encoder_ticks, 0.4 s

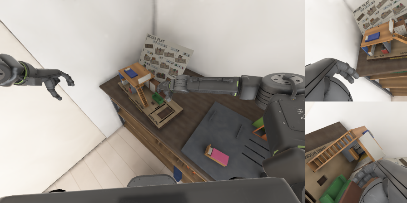R joints 84 39 -107 99 45 -38 43, 574 -90 132, 16 -4 -99, 77 63 10, 41, tips 13 11 105, 19 65 105, 5 65 105, -8 35 47, -19 35 43. L joints 112 86 -98 129 79 -69 36, 441 312 329, 0 0 -100, -99 17 0, 60, tips 13 -3 105, 20 -75 105, 5 -75 105, -8 -33 56, -18 -33 50. Torso joints 757. Base. Camera 128 -3 639, 61 -4 -79, -6 -100 0
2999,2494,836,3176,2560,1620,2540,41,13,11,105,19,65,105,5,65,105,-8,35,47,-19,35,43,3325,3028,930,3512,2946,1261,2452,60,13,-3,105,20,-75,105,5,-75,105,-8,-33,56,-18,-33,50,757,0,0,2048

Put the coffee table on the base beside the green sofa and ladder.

2905,2362,864,3080,2405,1573,2681,26,13,31,102,19,56,104,5,56,102,-8,35,47,-18,35,42,3325,3028,930,3513,2946,1261,2453,60,13,-3,105,20,-75,105,5,-75,106,-8,-33,56,-18,-32,50,757,0,0,2048
